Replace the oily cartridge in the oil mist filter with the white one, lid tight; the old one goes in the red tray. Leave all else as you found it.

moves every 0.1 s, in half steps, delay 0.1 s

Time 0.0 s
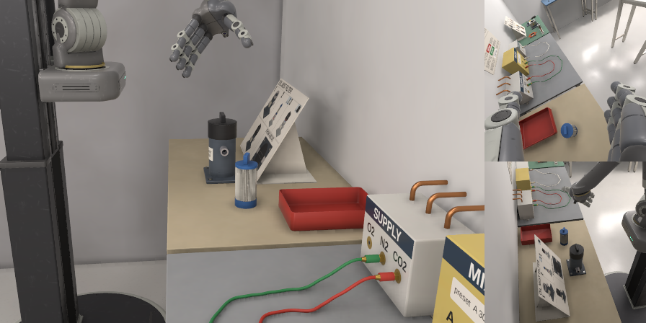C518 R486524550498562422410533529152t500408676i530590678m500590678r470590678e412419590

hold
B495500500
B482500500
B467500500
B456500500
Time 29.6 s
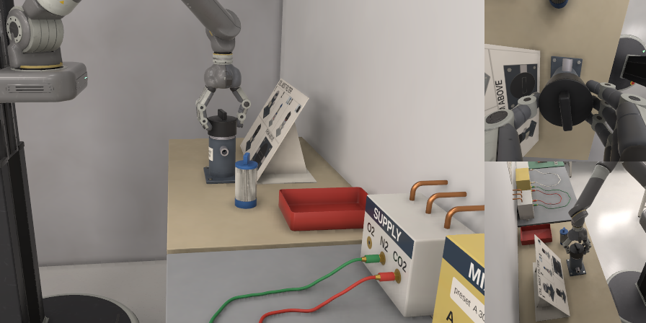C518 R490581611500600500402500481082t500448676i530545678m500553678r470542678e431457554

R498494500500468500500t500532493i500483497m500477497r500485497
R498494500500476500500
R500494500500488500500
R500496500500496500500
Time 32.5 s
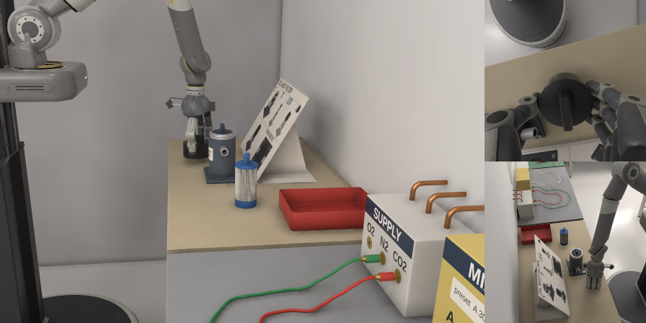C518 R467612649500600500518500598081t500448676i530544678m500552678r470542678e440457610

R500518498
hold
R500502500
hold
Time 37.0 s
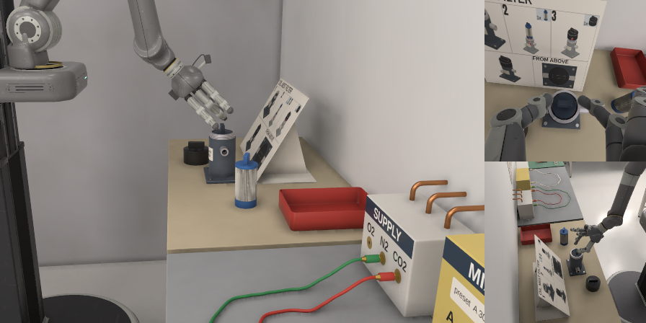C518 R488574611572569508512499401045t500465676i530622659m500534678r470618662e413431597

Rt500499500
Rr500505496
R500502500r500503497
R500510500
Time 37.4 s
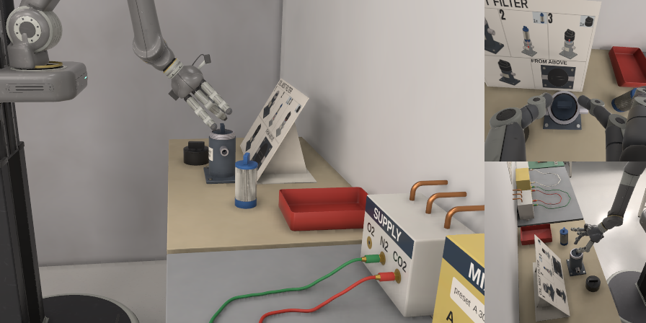C518 R488574611572569507511499401046t500465676i530622659m500534678r470623658e413431597

R500520500500502500500
R500534500500504500500
R500540500
R500532500
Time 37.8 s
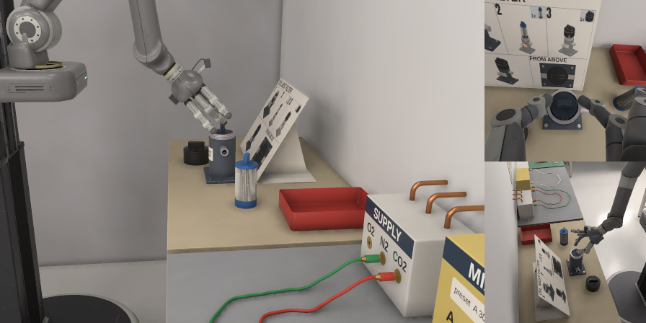C518 R488579611572569506509499400046t500464676i530622659m500534678r470625657e420436598

R500520500
hold
R500502500
Ri500502498m500499500
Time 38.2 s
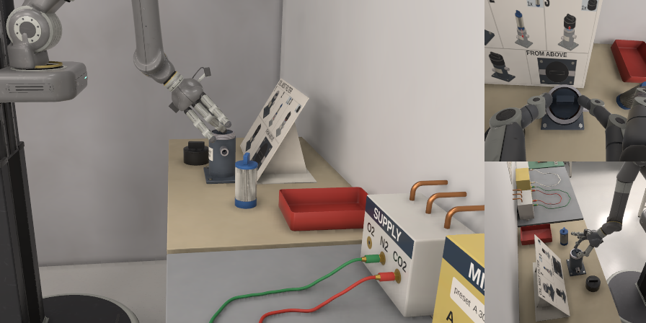C518 R488583611572569506509499400046t500464676i530622659m500534678r470625657e423438598

Rt500509500m500491500
Rt500512500m500488500
Rt500503500m500495499r500499501
Rt500512496i500500499m500481493r500495505
Rt500506498i500503498m500489497r500499501
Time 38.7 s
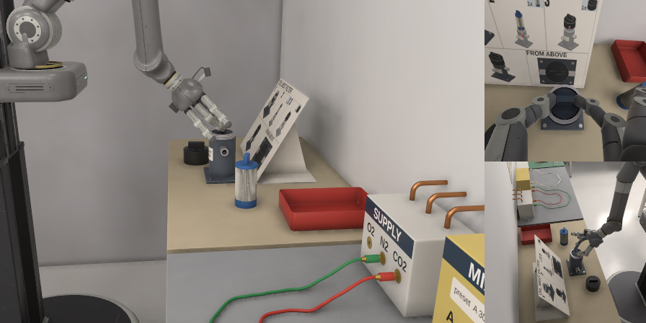C518 R488583611572569506509499400030t500472676i530621660m500525678r470624657e423438598

Rt500517494i500500499m500476491r500495504
Rt500527489i500498502m500462482r500494505
Rt500529488i500494505m500460479r500492506
Ri500494505r500492506
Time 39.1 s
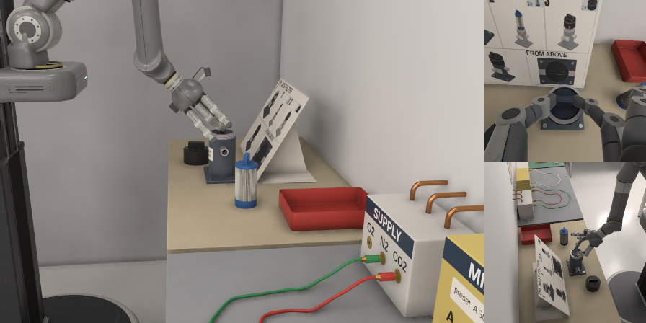C518 R488583611572569506509499400026t500474675i530618663m500522677r470619661e423438598

Ri500493505r500492506
Rr500492505
Ri500496503r500492505
Rt500527489i500496503m500460480r500493504
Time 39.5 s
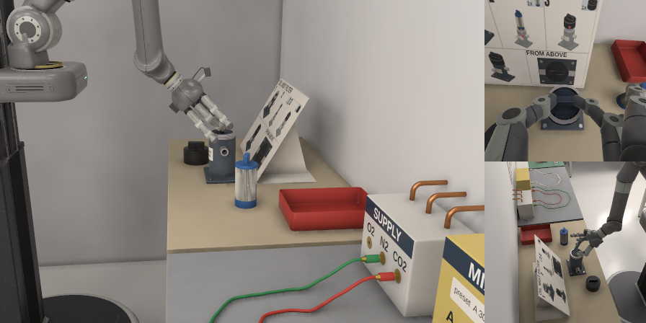C518 R488583611572569506509499400025t500474675i530610669m500523677r470608670e423438598

R500490500i500497502r500492504
R500478500i500499500
R498452500r500494503
R498424500i500499500r500494503
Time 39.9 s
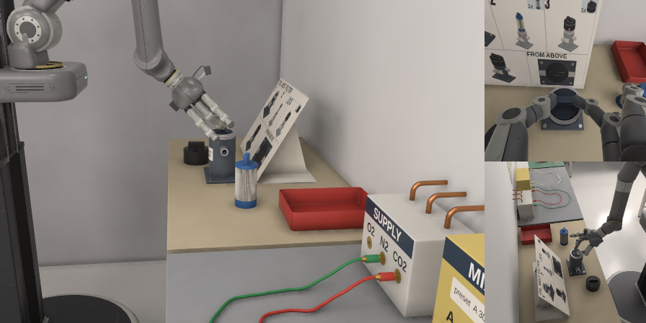C518 R488580611572569506509499400025t500474675i530606671m500523677r470600674e418434598

R498404500t500526489i500495503m500461481
R498396500i500493504r500497501
R506394494
R514396486500502500500
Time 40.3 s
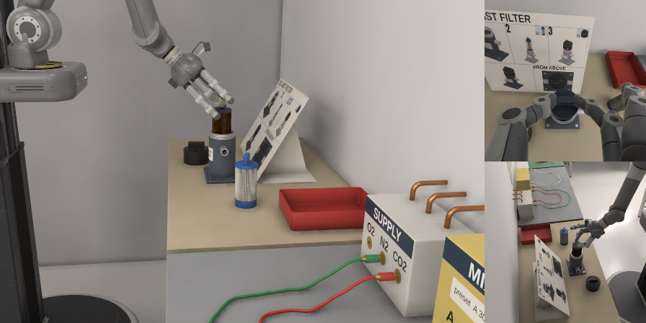C518 R488559611572569506509499400025t500474675i530602674m500523677r470594677e393422596

R532428466500506500500
R556474442500508500500i500498501
R574506424500510500500
R576516420500512500500
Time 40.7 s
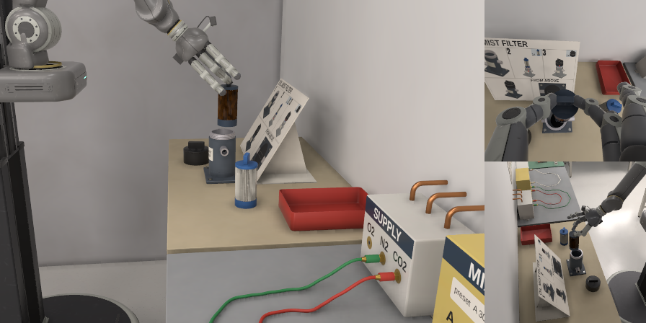C518 R497547601572569503505499400025t500474675i530599675m500523677r470594676e391421593

R572514420500512498500
R570510422498512498500
R572512422498512500500
R574514422500512500500
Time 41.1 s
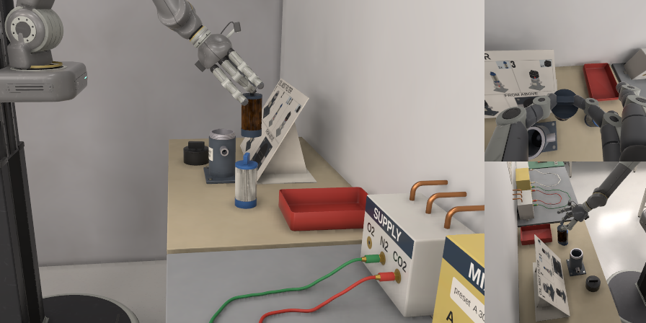C518 R514551584572569496496499400025t500474675i530599675m500523677r470594676e404426587

R574514420500512498500
R572512422500512498500
R572512422500512498500
R572512424500512498500
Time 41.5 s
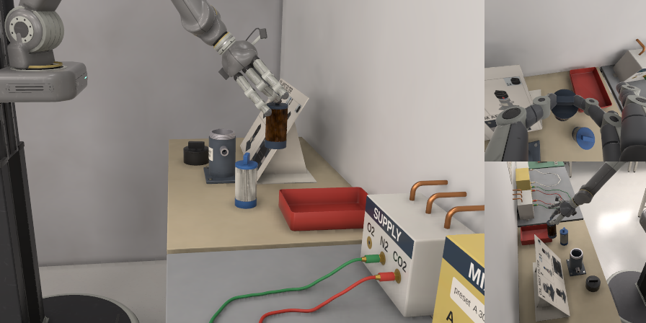C518 R529554568571569491488499401025t500474675i530599675m500523677r470594676e414432582

R572514422500512498500
R574514422498510498500
R574514422498510498500
R572516424500512498500
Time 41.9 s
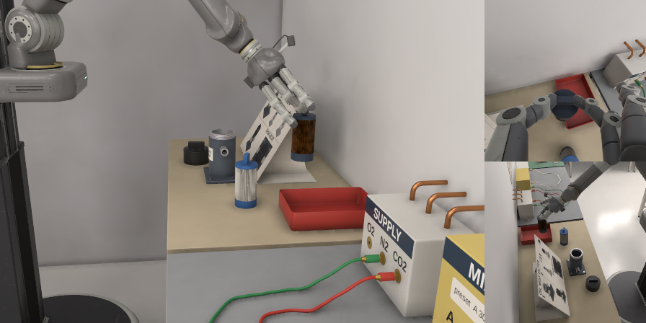C518 R545557551571569485480499402025t500474675i530599675m500523677r470594676e426442576

R562530436500510498500
R548552452498508498500
R528556472
R510542492500502498500
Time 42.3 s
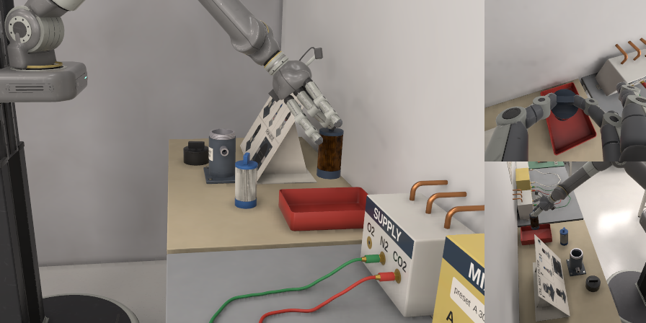C518 R559566535569569479472499404025t500474675i530599675m500523677r470594676e439457571

R500520500
R498506502
R500502502
hold
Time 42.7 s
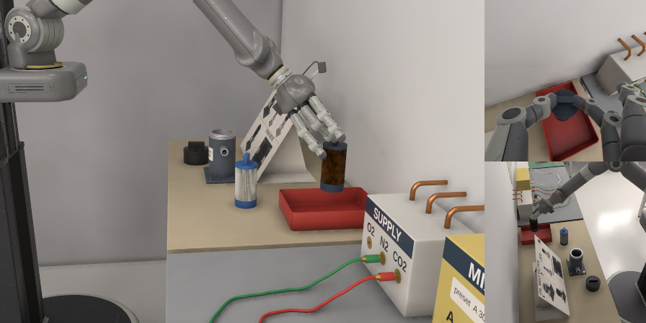C518 R560571535570569479472499404025t500474675i530599675m500523677r470594676e440459571

hold
R498506500
R500520500
R500540500
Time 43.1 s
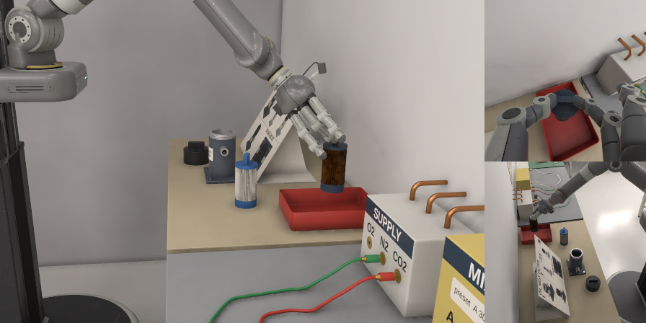C518 R560571535570569479472499404025t500474675i530599675m500523677r470594676e440459571

R500558500
R498562500
R498550500e520532504
R498534500e516524506
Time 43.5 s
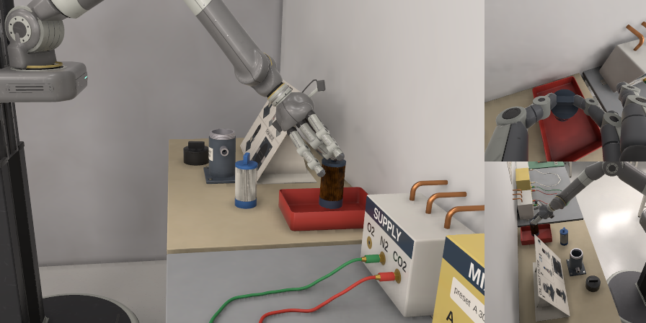C518 R560583535569569479472499404025t500474675i530599675m500523677r470594676e444466569

R500522502e510516502
R500514500e506510500
Re502504500
hold
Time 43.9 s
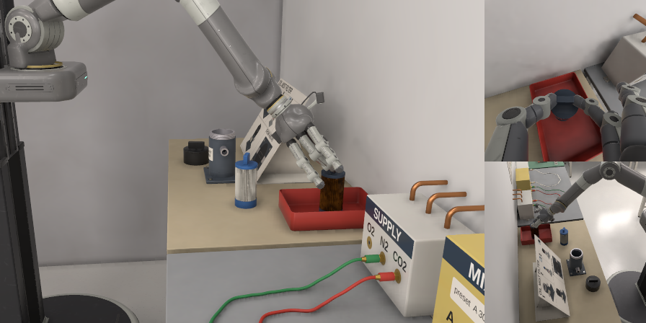C518 R560589535570569479472499404025t500474675i530599675m500523677r470594676e447470570

hold
Rt500525490i500499500m500463483
Rt500512496m500481494
Rt500499500i500501500m500499500
Rt500498500i500501500m500501500
Rt500497500m500502500
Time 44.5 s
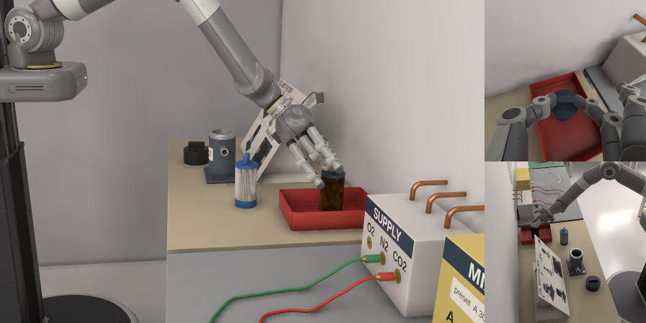C518 R560589535570569479472499404028t500473675i530599675m500524678r470594676e446470570

Rt500497500m500503500
Rt500497500m500503500
R500500500
Ri500510494m500503500r500511494
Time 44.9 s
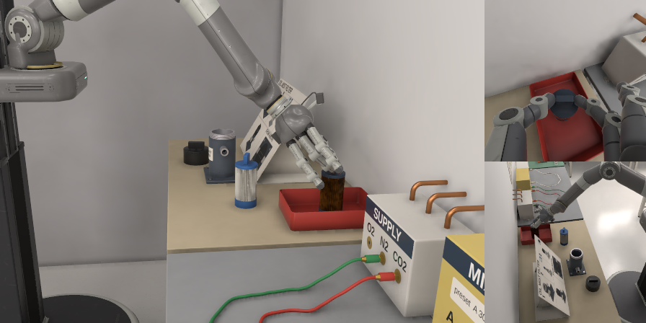C518 R560589535570569479472499404035t500469675i530599675m500527678r470594676e447470570

Rt500499500i500514491m500503500r500517491
Ri500515490m500502500r500517491
R500492500t500496500i500515489m500504500r500515490
R500482500i500513490r500514490
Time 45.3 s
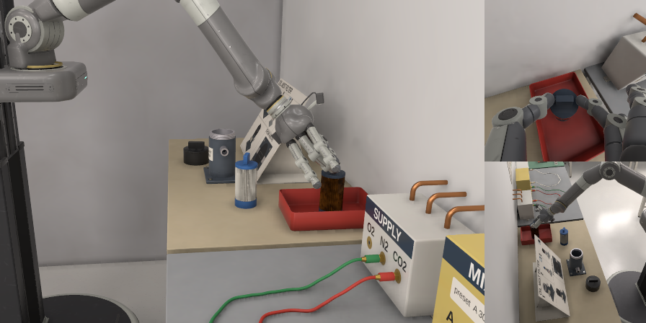C518 R560589535570569479472499404039t500468675i530613666m500530678r470611667e447470570

R494464502m500503500r500511491
R488444506500500502500i500505496
R464448514r500502498
R432472526500500502500r500505496
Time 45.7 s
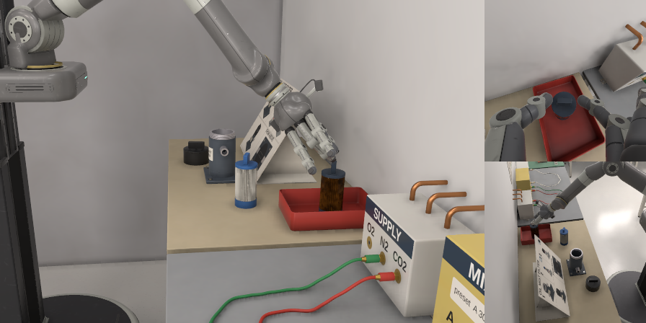C518 R556579536569569479472499404045t500465675i530625657m500533678r470620661e442461572

R414494532
R410502532500500504500r500503497
R408508532
R408508534502500504500
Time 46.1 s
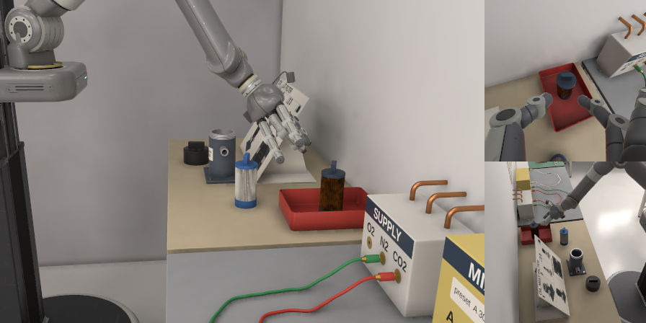C518 R539578542568570479472498404045t500465675i530625657m500533678r470625657e436452575

R408508534
R408506534
R414506532502500504500
R422506530
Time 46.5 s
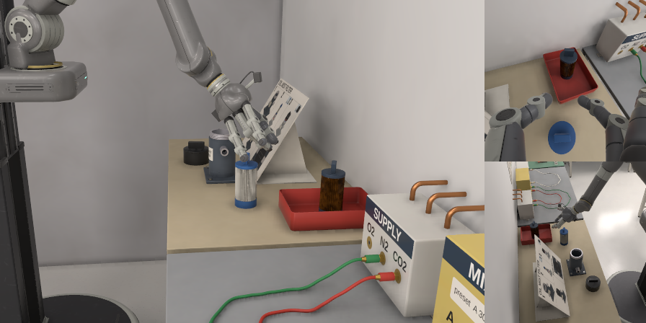C518 R517579550567571479472499404045t500465675i530625657m500533678r470625657e427442578

R440506522
R462504514500500502500
R482502508
R494500502
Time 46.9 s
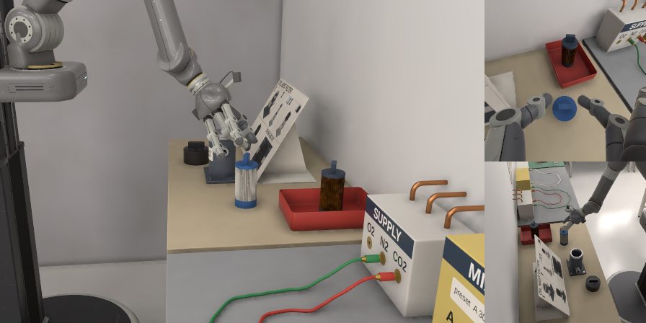C518 R507580554566572480472499404045t500465675i530625657m500533678r470625657e424439579

hold
hold
R500502500
R498510500500496500500
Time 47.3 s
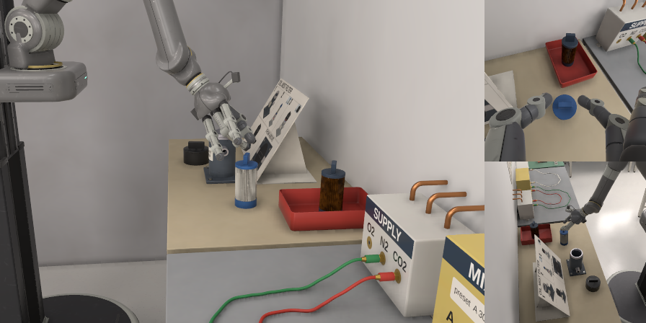C518 R507580554566572480472499404045t500465675i530625657m500533678r470625657e424439579

R496520498500494500500
R496532496500494500500
R496538498500494500500
R498534500
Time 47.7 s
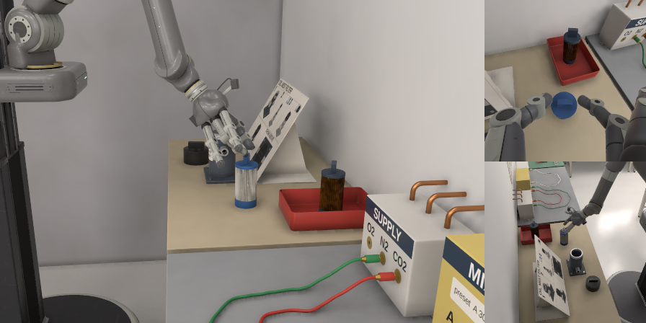C518 R506587554567572482476499403045t500465675i530625657m500533678r470625657e427444574

R500522500
R500510500
R500502500
hold
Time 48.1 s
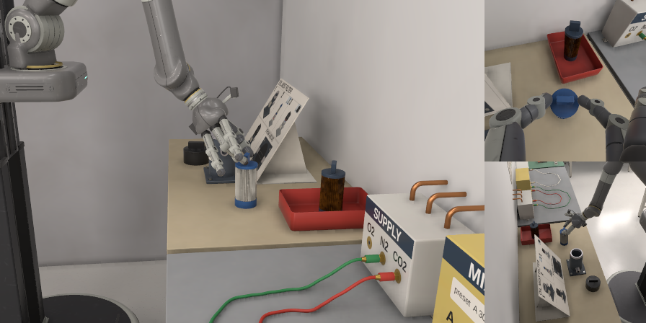C518 R506590553567572483476499403045t500465675i530625657m500533678r470625657e430446573

Rt500503500m500496500
Rt500511500m500488500
Rm500489500
Rt500503500m500495499r500499501
Rt500512496i500497503m500482493r500495505
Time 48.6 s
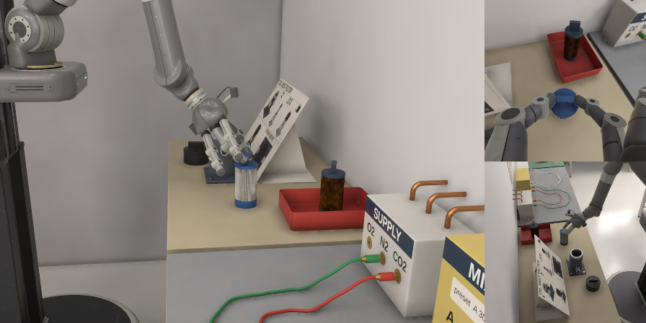C518 R506590553567572483476499403029t500472676i530625657m500525678r470625657e430446573

Rt500522491i500494505m500467484r500493506
Rt500528488i500491507m500460479r500493506
Ri500492506m500461480r500492506
Rt500527489i500492506m500460480r500492506
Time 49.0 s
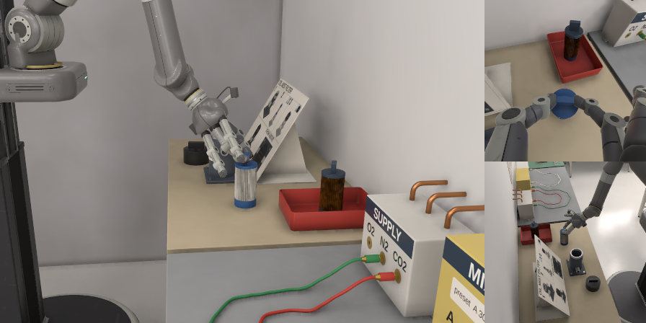C518 R506590553567572483476499403025t500474675i530616664m500523677r470617664e430446573

Ri500492505r500492506
Ri500492505r500492505
R500498500i500492505r500492505
R500486500i500492505
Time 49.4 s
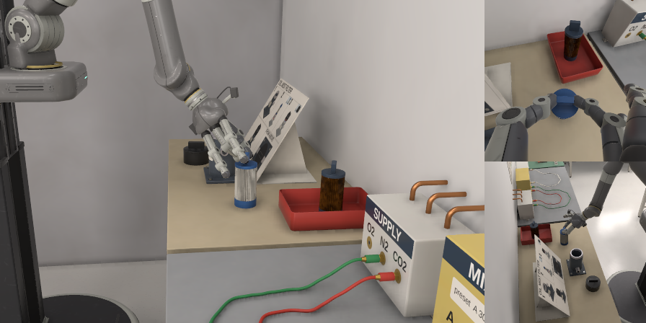C518 R506590553567572483476499403025t500474675i530608669m500523677r470607670e430446573

R498470502i500492505r500494503
R496446508i500493504
R494426520500496500500r500496502
R488416540500492500500i500498501r500496502
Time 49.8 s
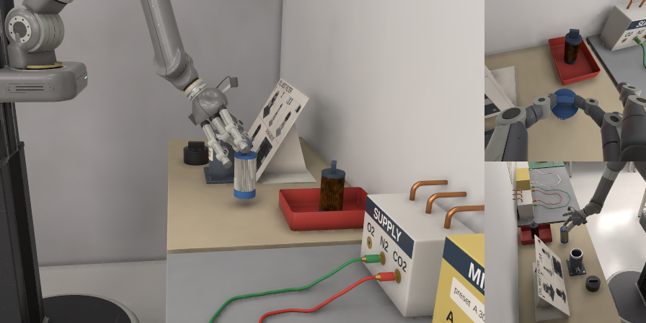C518 R506581555567572483477499403025t500474675i530599675m500523677r470601674e425441575

R482418556500490502500
R478428570500488502500
R478438580500484500500i500499500r500497501
R476444584500484500500
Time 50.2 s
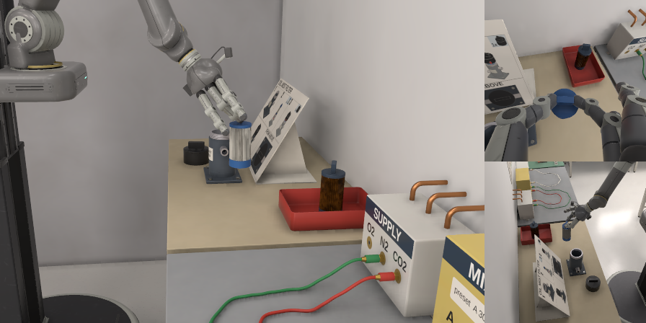C518 R501563571568572490487498401025t500475675i530597676m500523677r470597676e405427584

R474446584500484500500
R474448588502482500500i500498501r500499500
R474454590502482500500
R474460592500482500500
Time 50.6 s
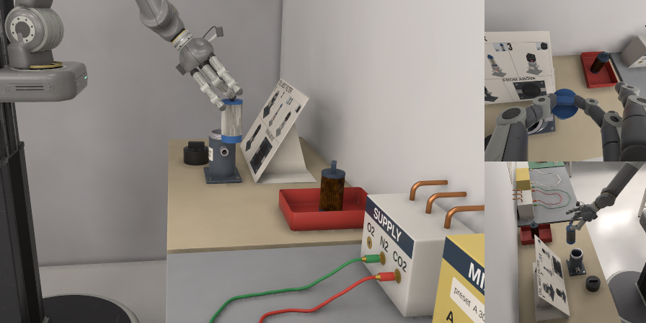C518 R495552587569572498498499400025t500475675i530596676m500523677r470594676e393422589

R474466594500482500500
R476480588500484502500
R480496574502486502500
R488512544502490500500
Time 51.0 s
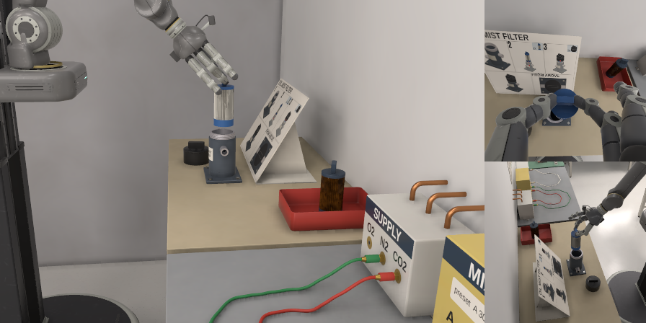C518 R490546607569573506510498401025t500475675i530595677m500523677r470594676e382419594

R496522516
R500516504
R500506500
hold
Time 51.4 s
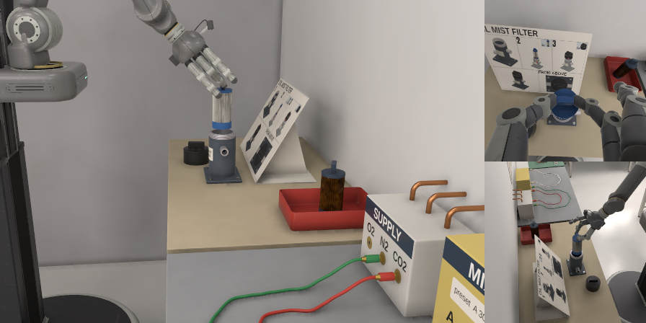C518 R489550611569572508513499401025t500475675i530595677m500523677r470594676e385419594

hold
R502508500
R504518500
R504526500
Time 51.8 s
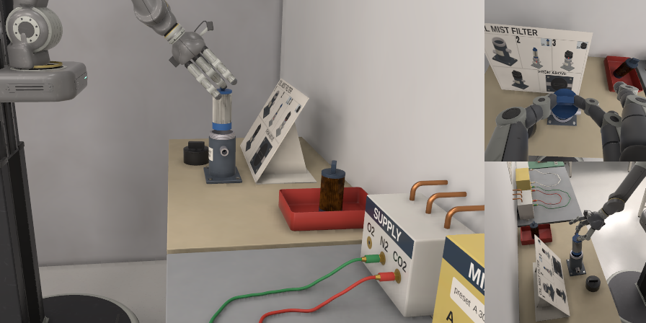C518 R489551611568572508513499401025t500475675i530595677m500523677r470594676e386419594

R502532500
R498546498
R498560498e564524508
R500566500e574530510
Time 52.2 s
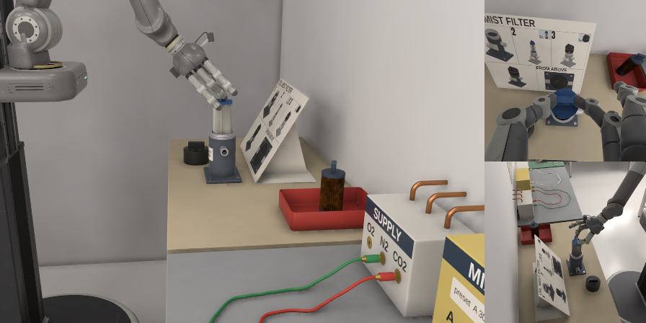C518 R489560611568573508513499401025t500475675i530595677m500523677r470594676e395422594

R500568502e578536506
R500568500e576540504
R498564500e568542502
R498548500
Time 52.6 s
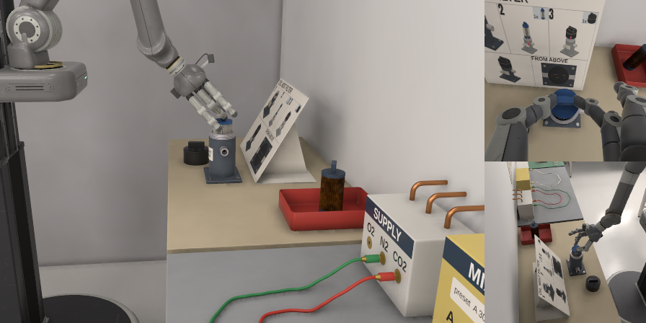C518 R489577611568572508513499401025t500475675i530595677m500523677r470594676e415432596

R498532500
R498522500
R498518500
R500510500
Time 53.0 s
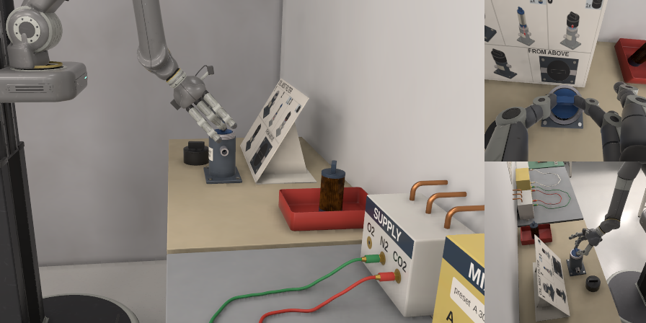C518 R489583611569572508513499401025t500475675i530595677m500523677r470594676e422437596

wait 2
Rt500514495m500478492
Rt500501500m500499500
Rt500498500m500501500
Rt500497500m500502500
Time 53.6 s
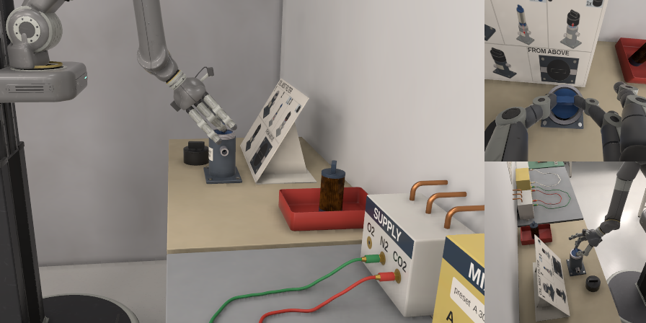C518 R489583611569572508513499401027t500474675i530595677m500524677r470594676e422437596

Rt500497500m500503500
Rt500497500
hold
Ri500504498m500502500r500504498
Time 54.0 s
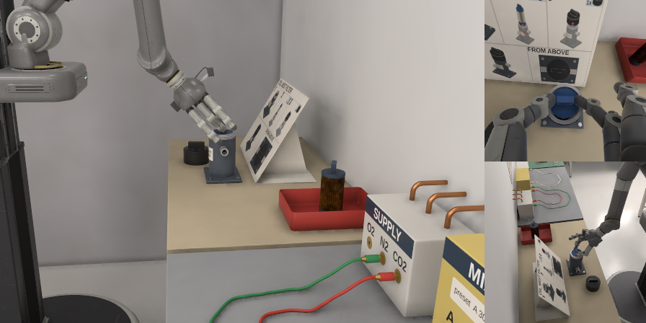C518 R489584611568572508513499401034t500470675i530595677m500527677r470594676e422437596

hold
hold
R500494500t500490500i500512493m500508500r500512494
R500484500t500488501i500516490r500519489
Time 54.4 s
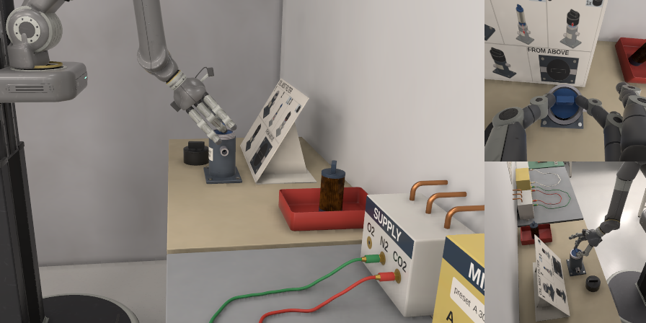C518 R489583611569572508513499401039t500468675i530600674m500530677r470600673e421437596

R500470500i500518488m500507501r500519488
R500452500t500496501i500516489r500514490
R500450500r500509493
R498464500t500501500i500506495m500501500r500506495
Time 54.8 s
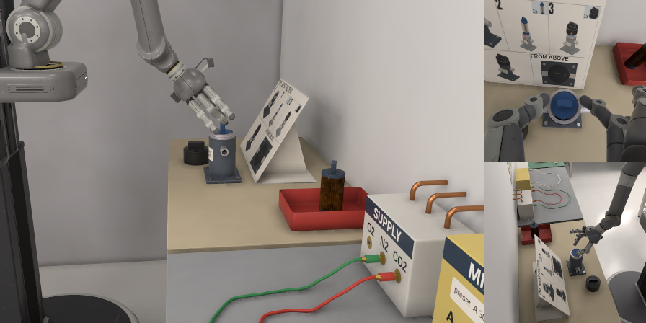C518 R489575611569572508513499401054t500459676i530620661m500537678r470620661e415432596

R500480500i500502498
Ri500502498r500502498
Ri500504496
hold
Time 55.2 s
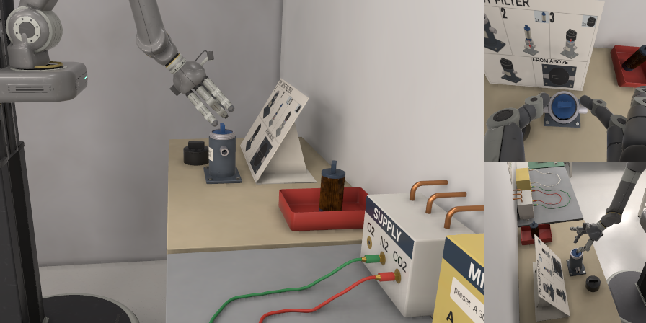C518 R489572611568572508513499401054t500460676i530622660m500538678r470624657e409429596

hold
Rt500498501i500502498m500503501r500499501
Rt500485505i500495504m500515504r500491508
Rt500466505i500482512m500528504r500479515
Rt500453500i500480513m500543500r500473518
Rt500460495i500479511m500538496r500477513
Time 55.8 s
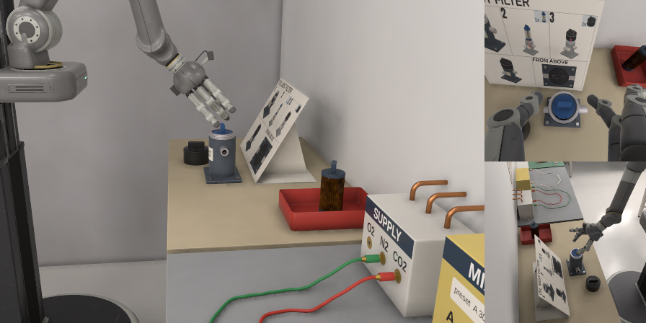C518 R489572611568572508513499401112t500431682i530603674m500566683r470606671e409429596

Rt500477494i500489504r500485507
Rt500490496m500510497r500492503
hold
Ri500501498
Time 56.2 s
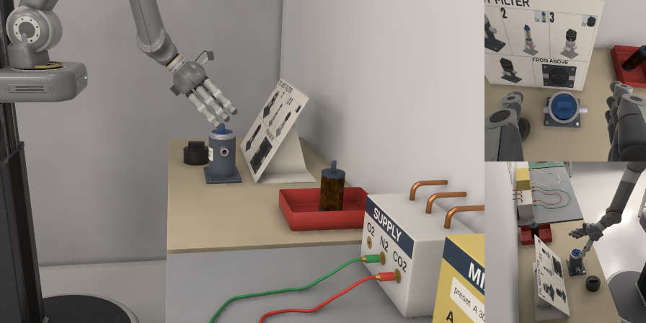C518 R489572611568572508513499401152t500408676i530590679m500590678r470591678e409429596

R500500502496496502500t500507500i500492500m500492500r500491501
R496504506490488504500t500512500i500488500m500489500r500487500
R492510516480474506500t500511500i500489500m500489500r500489500
R486516526468456510500t500509499i500490499m500490499r500490499
